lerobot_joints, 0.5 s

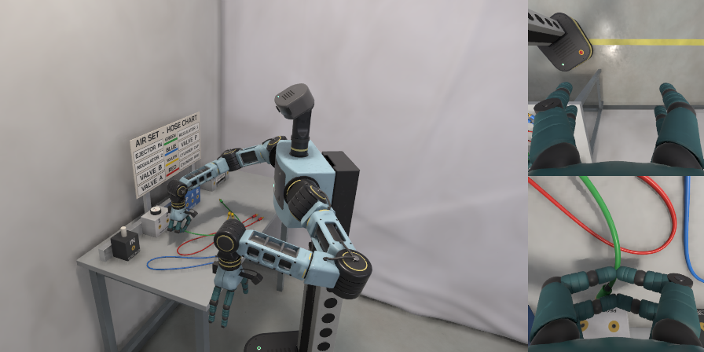R joints 57 43 -73 83 -113 81 156, 508 -236 48, 0 0 -100, 46 89 0, 0, tips 19 -7 108, 19 7 108, -19 5 104, -19 -5 104. L joints 125 107 -117 129 -94 101 84, 318 411 239, 0 0 -100, 50 87 0, 112, tips 19 66 131, 19 -66 131, -19 -66 131, -19 66 131. Torso joints 806. Base. Camera 357 1159 971, -14 -90 -42, -99 14 4
{"right_j1.pos": 56.7, "right_j2.pos": 42.9, "right_j3.pos": -73.3, "right_j4.pos": 83.2, "right_j5.pos": -112.8, "right_j6.pos": 80.5, "right_j7.pos": 155.9, "right_grip.pos": 0, "right_thumb_x.pos": 18.6, "right_thumb_y.pos": -6.6, "right_thumb_z.pos": 107.6, "right_index_x.pos": 18.6, "right_index_y.pos": 7.3, "right_index_z.pos": 107.7, "right_middle_x.pos": -18.6, "right_middle_y.pos": 5.0, "right_middle_z.pos": 103.8, "right_ring_x.pos": -18.6, "right_ring_y.pos": -4.5, "right_ring_z.pos": 103.6, "left_j1.pos": 125.4, "left_j2.pos": 107.3, "left_j3.pos": -117.2, "left_j4.pos": 129.3, "left_j5.pos": -93.7, "left_j6.pos": 101.5, "left_j7.pos": 83.9, "left_grip.pos": 100, "left_thumb_x.pos": 18.6, "left_thumb_y.pos": 66.1, "left_thumb_z.pos": 131.0, "left_index_x.pos": 18.6, "left_index_y.pos": -66.1, "left_index_z.pos": 131.0, "left_middle_x.pos": -18.6, "left_middle_y.pos": -66.1, "left_middle_z.pos": 131.0, "left_ring_x.pos": -18.6, "left_ring_y.pos": 66.1, "left_ring_z.pos": 131.0, "t1.pos": 805.9, "forward.pos": 0.0, "left.pos": 0.0, "turn_left.pos": 0.0}

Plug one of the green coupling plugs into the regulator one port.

{"right_j1.pos": 57.5, "right_j2.pos": 38.1, "right_j3.pos": -73.3, "right_j4.pos": 69.8, "right_j5.pos": -113.0, "right_j6.pos": 77.1, "right_j7.pos": 148.5, "right_grip.pos": 0, "right_thumb_x.pos": 18.6, "right_thumb_y.pos": 7.2, "right_thumb_z.pos": 95.6, "right_index_x.pos": 18.6, "right_index_y.pos": -12.5, "right_index_z.pos": 87.8, "right_middle_x.pos": -18.6, "right_middle_y.pos": -9.0, "right_middle_z.pos": 91.8, "right_ring_x.pos": -18.6, "right_ring_y.pos": 8.1, "right_ring_z.pos": 92.3, "left_j1.pos": 125.4, "left_j2.pos": 107.4, "left_j3.pos": -117.2, "left_j4.pos": 129.3, "left_j5.pos": -93.6, "left_j6.pos": 101.5, "left_j7.pos": 83.9, "left_grip.pos": 100, "left_thumb_x.pos": 18.6, "left_thumb_y.pos": 66.1, "left_thumb_z.pos": 131.0, "left_index_x.pos": 18.6, "left_index_y.pos": -66.1, "left_index_z.pos": 131.0, "left_middle_x.pos": -18.6, "left_middle_y.pos": -66.1, "left_middle_z.pos": 131.0, "left_ring_x.pos": -18.6, "left_ring_y.pos": 66.2, "left_ring_z.pos": 131.0, "t1.pos": 805.9, "forward.pos": 0.0, "left.pos": 0.0, "turn_left.pos": 0.0}
